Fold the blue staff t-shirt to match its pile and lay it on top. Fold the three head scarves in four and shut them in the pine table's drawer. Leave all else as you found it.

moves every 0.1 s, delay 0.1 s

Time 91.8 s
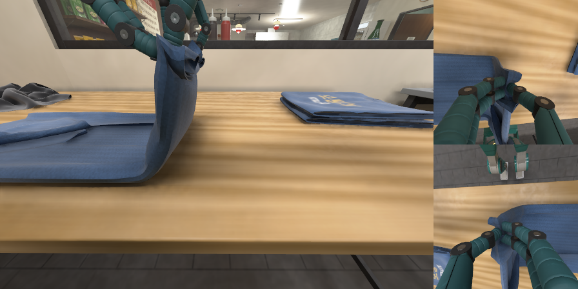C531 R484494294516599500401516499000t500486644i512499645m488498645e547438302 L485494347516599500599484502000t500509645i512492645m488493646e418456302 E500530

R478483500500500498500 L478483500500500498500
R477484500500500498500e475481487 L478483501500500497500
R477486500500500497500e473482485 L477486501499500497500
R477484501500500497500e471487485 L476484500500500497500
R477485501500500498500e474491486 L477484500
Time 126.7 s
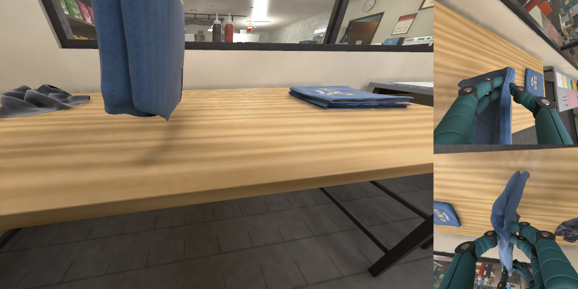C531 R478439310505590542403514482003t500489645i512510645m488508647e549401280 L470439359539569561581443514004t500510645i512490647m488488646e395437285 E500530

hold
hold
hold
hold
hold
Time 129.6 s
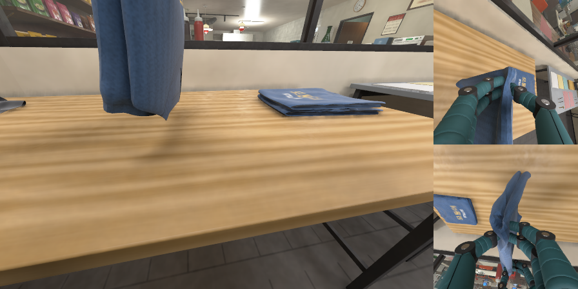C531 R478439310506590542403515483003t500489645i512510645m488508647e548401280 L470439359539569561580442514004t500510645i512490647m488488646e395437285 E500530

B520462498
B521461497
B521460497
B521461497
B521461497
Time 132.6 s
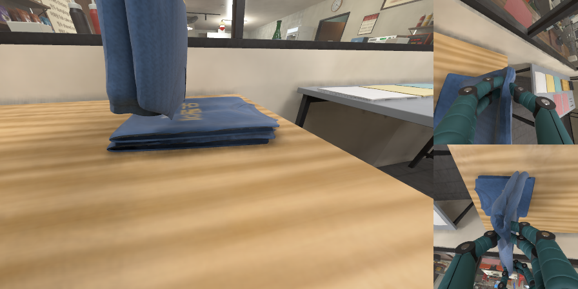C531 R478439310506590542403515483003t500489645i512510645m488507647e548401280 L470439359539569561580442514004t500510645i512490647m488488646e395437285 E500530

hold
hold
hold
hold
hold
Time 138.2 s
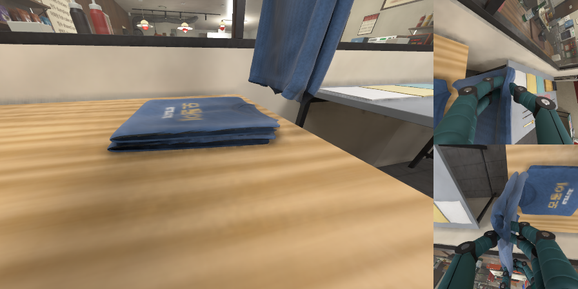C531 R545439332509590543403518484003t500489645i512510645m488507647e603412275 L536439380547563562573433512004t500510645i512490647m488488646e457433300 E500530

R497502499 L498502499499500500500
R494504499500500499500 L494504499
R490507498500500498500 L489507499
R486510497501500497500 L485510498
R483512497501500497500 L484511497
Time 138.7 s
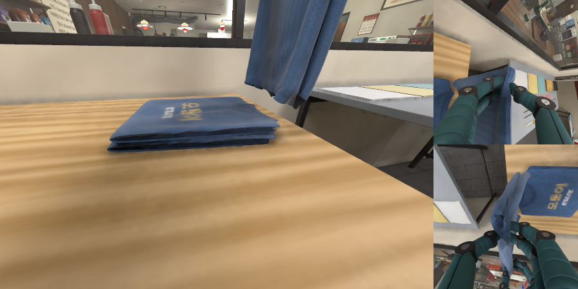C531 R542441331511590543403519484003t500489645i512510645m488507647e601412276 L533442380547563561573433513004t500510645i512490647m488488646e453434301 E500530

R483512498500500497500 L484511497
R484512498500500497500 L485511497
R485512497501500497500 L485512497
R484512497501500497500 L484511497
R484512497500500497500 L484512497
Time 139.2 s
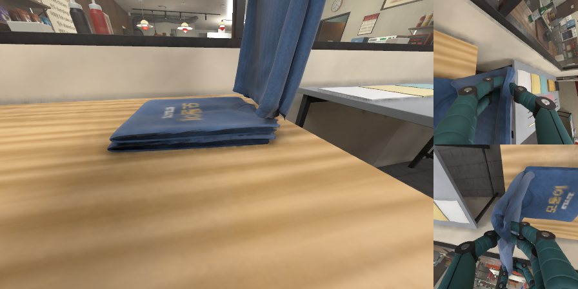C531 R533448330516588544405525484003t500489645i512510645m488507647e594412281 L524448378547563562573433513004t500510645i512490647m488488646e441439303 E500530

R484511497500500498500e485497505 L484512497499500501500
R484512497500500498500 L485512498
R485512497501500497500 L485511497500500501500
R485512497501500497500 L484511497
R484512497500500497500 L484512497
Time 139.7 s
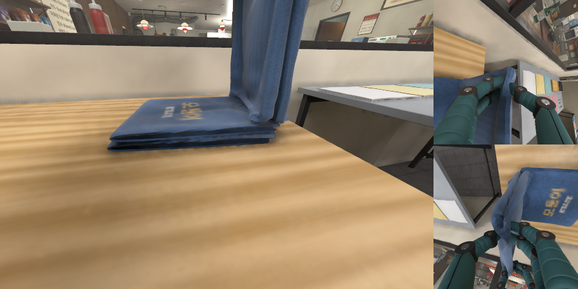C531 R524455328520587545406530484003t500489645i512510645m488507647e586411285 L516454376546564561574434513004t500510645i512490647m488488646e430443303 E500530

R484512498500500497500 L485513498
R485512498 L485512498500500501500
R485512497501500498500 L484513497
R484513497501500497500 L485512497
R484513497500500497500 L485512498499500501500
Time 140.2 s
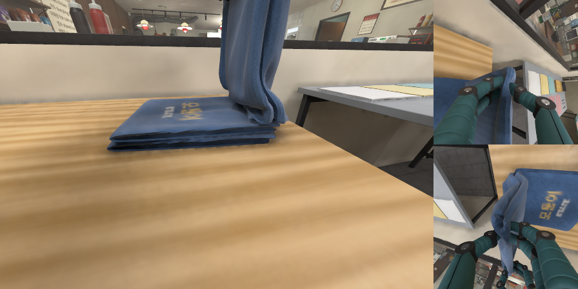C531 R515461327524586546408535484003t500489645i512510645m488507647e576411288 L507462375545565561575435513004t500510645i512490647m488488646e421447302 E500530

R488510498500500498500 L488509498
R493506499 L492507499
R497503499500500499500 L497503499
hold
L500500500
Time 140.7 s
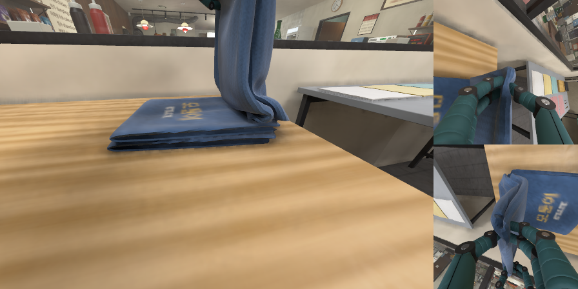C531 R510465326527585546409537484003t500489645i512510645m488507647e569413291 L502465374545565561576436513004t500510645i512490647m488488646e416449300 E500530

hold
R500499500
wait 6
R497501500e496497499 L497501500
R494503499501500499500 L493503499
R488505498501500498500 L488505498
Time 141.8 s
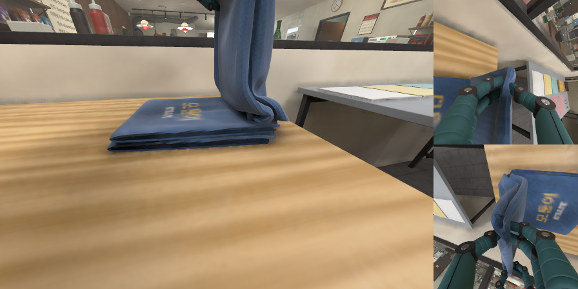C531 R510466326527585546409538485003t500489645i512510645m488507647e569412290 L501466374545566561576436514004t500510645i512490647m488488646e415450300 E500530

R484508497500500497500 L484508498
R483508498500500497500 L483508498501500500500
R484508498501500497500 L483509497
R484509497m500473485 L483509498
R484510497501500498500 L484510498
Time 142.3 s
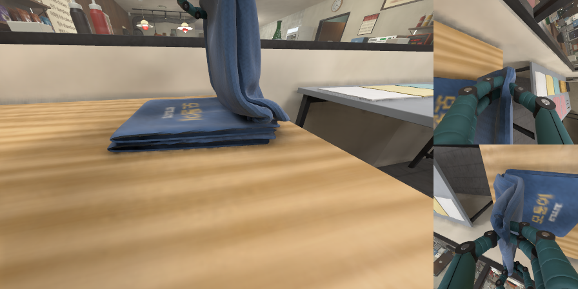C531 R501470324531583547411542485003t500489645i512510645m488507647e559413292 L493470373545565561576436513004t500510645i512490647m488488646e408452297 E500530

R484510497500500497500 L484510498e485502492
R484510497500500497500 L484510498
R484510497501500497500 L484511497
R484511498 L485512497
R485512498501500498500e480504498 L485512498
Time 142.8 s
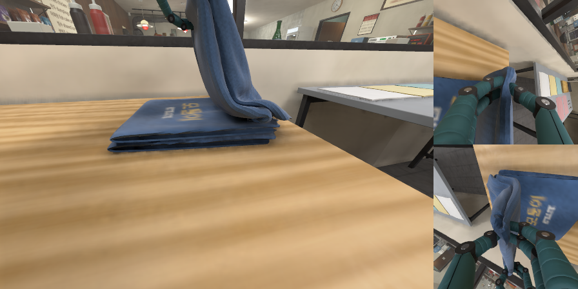C531 R492476323535581548413547486003t500488645i512510645m488507647e547416293 L484476372545565561576436513004t500510645i512490647m488488646e400454293 E500530

R486512498500500498500 L485512498
R486512497500500498500 L485512498
R486513497500500498500 L486512498
R486513498501500498500 L487513498
R486513498 L487513498
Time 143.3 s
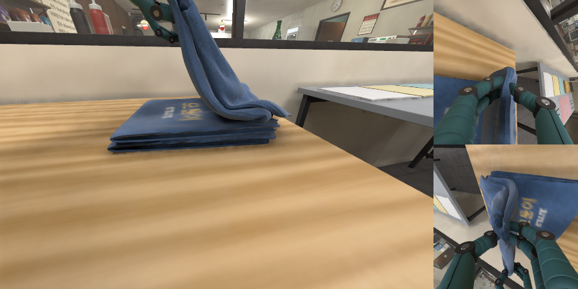C531 R485483322538579548415550486003t500488645i512510645m488507647e537420292 L476483370545565561575436513004t500510645i512490647m488488646e393457289 E500530

R487514498500500498500 L487514498
R487514498500500498500 L487514498
R487514498 L487514498
R487514497501499498500 L487514497
R488514498 L488514498501500500500
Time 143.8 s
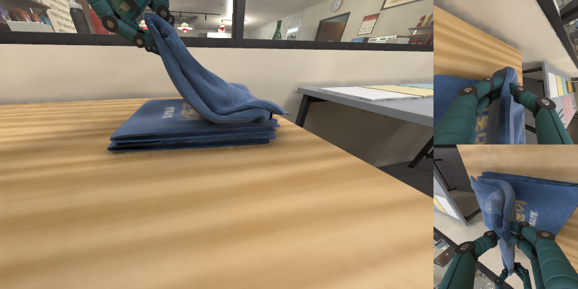C531 R477491320541577549416553486003t500488645i512510645m488507647e525427291 L468492369545565561575436513004t500510645i512490647m488488646e387461283 E500530

R487514498500500498500 L488515498
R487515498500500498500 L487514498
R488515498501500498500 L487514498500500499500
R488514498501500498500e483510493 L488515498
R488514498500500498500e483510492 L488515498e493501492
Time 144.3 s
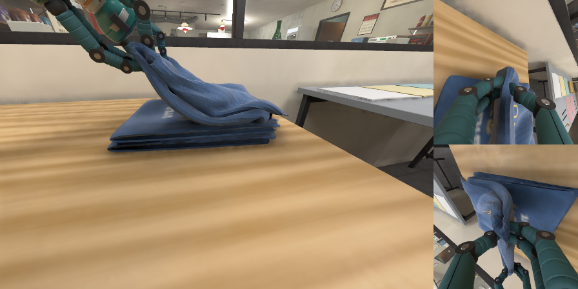C531 R470499319544575549418556487003t500488645i512509645m488507647e516434288 L461500368545564562575435513004t500510645i512490647m488488646e382464279 E500530

R488515498500500498500 L488515498500500499500
R488516498500500498500 L489515498
R489516498501500498500 L488516498
R489515498501499498500 L489515498500500499500
R488515498500499498500 L489516498
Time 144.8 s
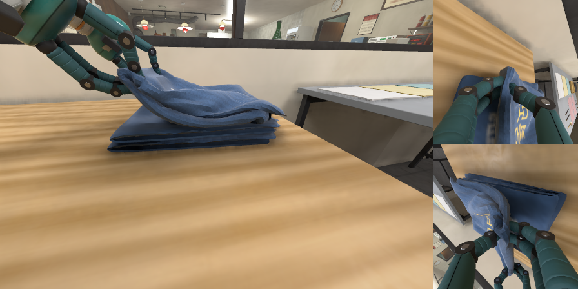C531 R464507318547573549420559487003t500488645i512509645m488507647e509440285 L456507367546564562574434513004t500510645i512490647m488488646e379465275 E500530

R488515498500500498500 L488515498
R488515498 L488515498500500499500
R489516498501500499500 L488516498
R489516498 L489516498
R489515498 L489515498
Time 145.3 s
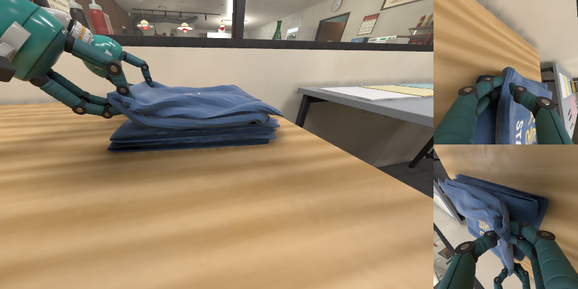C531 R458516317549572550422562487003t500488645i512509645m488507647e501450280 L449516366547563562573433513004t500510645i512490647m488489646e377468272 E500530

R491511499 L491511499
R494507499 L494507499
L498503500
R499501500 L499502500
hold
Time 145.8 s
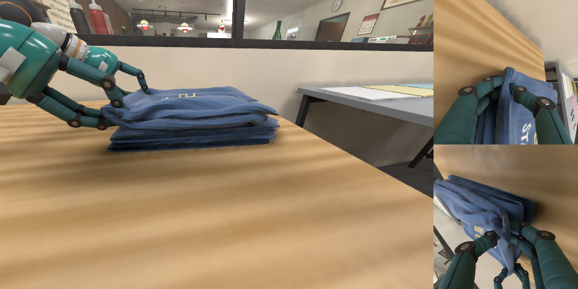C531 R455520317549572550422562487003t500488645i512509645m488507647e497456276 L446520365547563562573433512004t500510645i512490647m488489646e375469270 E500530

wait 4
Rt500531481i500479490m500475486 L500500500t500486493i500513494m500510496
Rt500517490i500491495m500488493 L500499500t500495497i500504497m500502498
R500498500t500497498i500507500m500508498 L500498500t500509499i500491499m500491500
R500497499t500486500i500515502m500517500 L500497500t500515500i500485499m500487500
R500498499499500500500t500484501i500516502m500518501 L501496499t500516501i500485500m500486501
R500498500t500486501m500514501 L501497499i500490501m500488501
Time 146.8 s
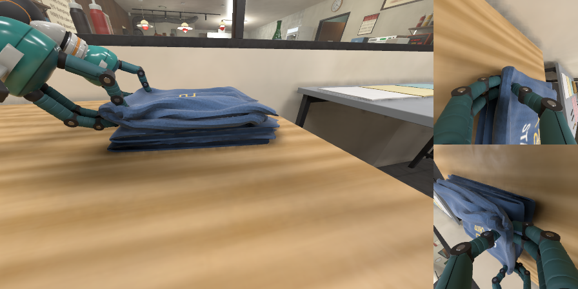C531 R455519316549572550422562487020t500481645i512518646m488518646e497456276 L446520365547563562573433513023t500520645i512481646m488481646e375469270 E500530

R500498500t500495500i500505500m500505500 L500497500t500504501i500496501m500491501
R500498500i500501500 L500497500
R500498500i500499500m500499500 Lt500499500i500501500m500499500
Rt500505499i500495499m500495499 L501498500m500503500
Rt500510498i500492498m500492498 Lm500504500
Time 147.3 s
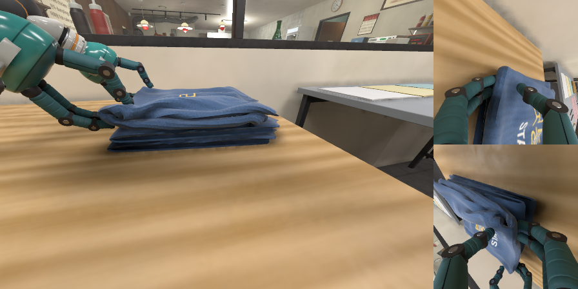C531 R455518316549572549422562487036t500473645i512525647m488526647e497455276 L446518365547563562573433513037t500527646i512474647m488471647e375468269 E500530

Rt500500501i500501500m500499500
Rt500497501i500503501m500503501
Rm500504501
hold
L499500500
R497499499500500501500 L496500500
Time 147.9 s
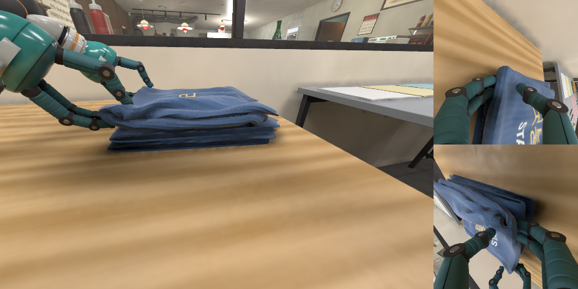C531 R455518316549572549422562487033t500474645i512525647m488525646e497455276 L447518365547563562573433513034t500526646i512475647m488475647e375468269 E500530

R493498498500500502500 L492499499501500501500
R487497497499500504500 L487497498
R482495497499500505500 L482495497
R481492497499500508500 L480493497499500502500
R482490497499500510500 L481491497499501505500
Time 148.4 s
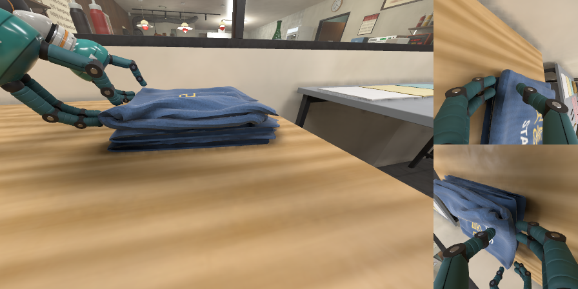C531 R449517315545575548419557486034t500474645i512525647m488525647e494456273 L441517364547563562574433512034t500526646i512475647m488475647e373466266 E500530

R484488498499500511500e504485502 L484488498499501506500
R486486498498500512500e507481506 L485486498498500507500e498485496
R491483499498500511500 L490483498499500507500
R495480499498500511500 L494479499499500507500
R498480499498500509500 L498481499498500506500
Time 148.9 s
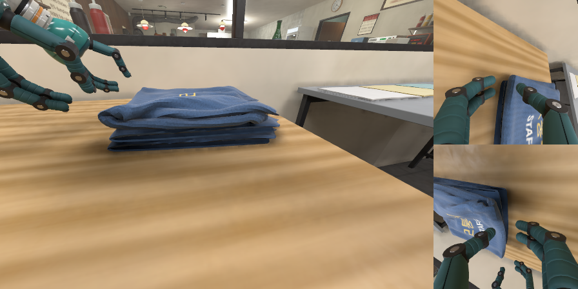C531 R441510314529584546409539485034t500474645i512525647m488525647e497448275 L432509363540569561581442513034t500526646i512475647m488475647e372459263 E500530

R499478500499500507500 L499479500499499505500
R499479500499500507500 L499478500499500505500
R499479500499500507500 L499478500499500504500
R500479500498500506500 L500479500499500504500
R500479500498500505500 L500479500500500504500
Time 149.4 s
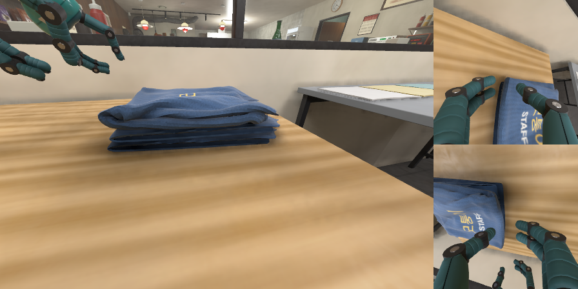C531 R439498314515588544404524484034t500474645i512525647m488525647e505438281 L431498363532574559586451514034t500526646i512475647m488475647e372455264 E500530

R500479500499500505500 L500479500500500504500
R500480500500500505500e510485502 L500480500499500504500
R501485500499500504500 L501484500499500503500
R501490500 L501490500
R500496500500500501500 L500496500
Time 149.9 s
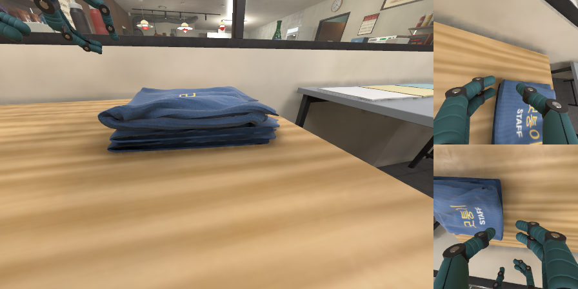C531 R439487314507590542402515483034t500474645i512525647m488525647e510431283 L431487362527577558589458515034t500526646i512475647m488475647e374451266 E500530

hold
hold
R500500500
R501500500t500496500i500505500m500504500 Lt500504500i500496500m500496500
R506500501499500500500t500487500i500513500m500513500 L500500500499500501500t500512500i500488500m500488500
R514500503498500500500t500486500i500514500m500514500 L500500500498500501500t500514500i500486500m500486500
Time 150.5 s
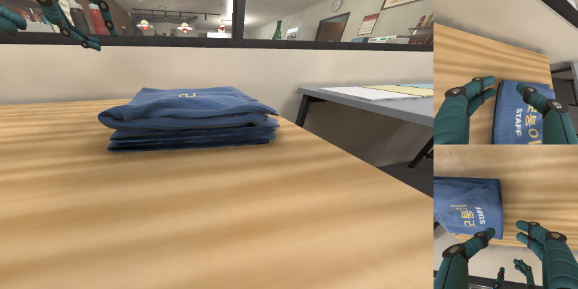C530 R440486314506591542402514483042t500470645i512529647m488529647e512431284 L431486362526577558590458515042t500530646i512471647m488471647e374451267 E500530

R524501505497499501500i500511500m500511500 L502500500497500501500
R532501506496499502500t500495500 L503501499495500502500
R537501507495499502500e541493520 L503501499494500502500
R537502507494499501500 L504501498494500502500
R536503507494499501500 L505502496494501502500i500499500
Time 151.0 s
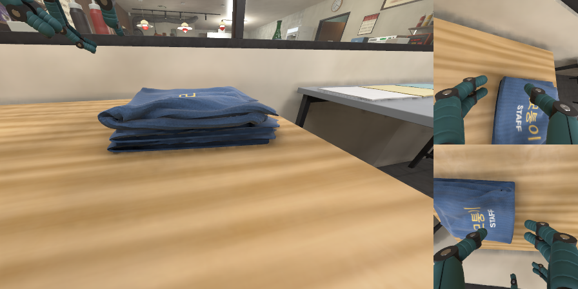C531 R455487317502593536402510481063t500459645i512540647m488540647e526428292 L432487362524582552591462518062t500540646i512461647m488461647e376451269 E500530

R536503506495499501500 L506502496494501502500
R536503506495499501500 L507502495494500502500
R536504507494499501500 L508503493494500503500
R535505507493499502500e538504507 L509503493493500503500
R535505507493499502500 L511504492493500502500
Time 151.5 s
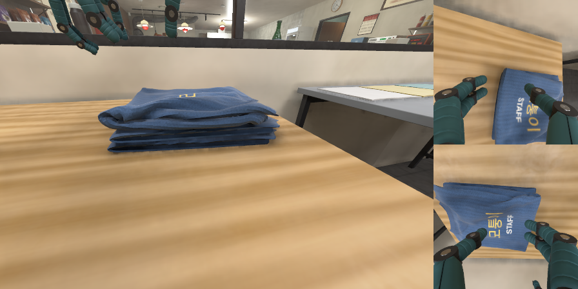C531 R475489320499596526403505478063t500459645i512540647m488540647e548430300 L436488358521588542593468521063t500541646i512460647m488461647e380451274 E500530

R536506507493498501500 L513505490492500503500
R535506507493499501500 L515505488492501503500
R534507506493502501500 L519506484491501504500
R531508506494505500500 L523507480491501505500e513494512
R526508505495507499500 L525507477492501505500e513496512
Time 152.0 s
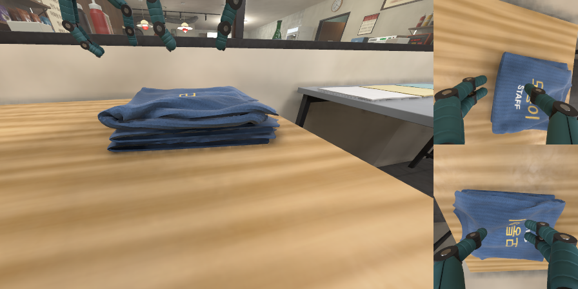C531 R494492324496599514402499478063t500459645i512540647m488540647e569434302 L444491351515595527594478524063t500541646i512460647m488461647e385450280 E500530

R522508505495506499500 L526507476493501505500e513498512
R519509504495505499500 L526510476493501504500
R516506504496505499500 L526507476494501503500
R515508503496505499500 L525509475493500504500
R515510503496505499500 L525510475493500504500
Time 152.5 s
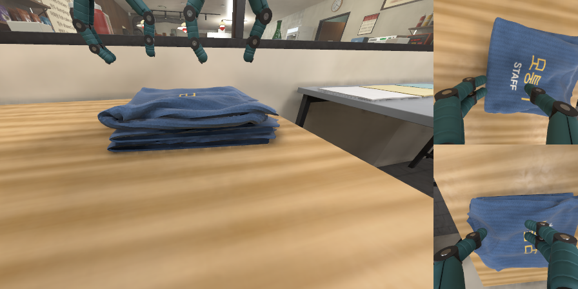C531 R505497326499600505401499489063t500459645i512540647m488540647e577437301 L458496337507599515596489525063t500541646i512460647m488461647e392449286 E500530

R514511503496505499500e508503499 L524511475494501504500
R512513502497505499500 L522513475494501504500
R511516501498505500500 L519517476494501503500
R510518501499505500500 L517520477494500502500
R507515500 L512517483496500501500
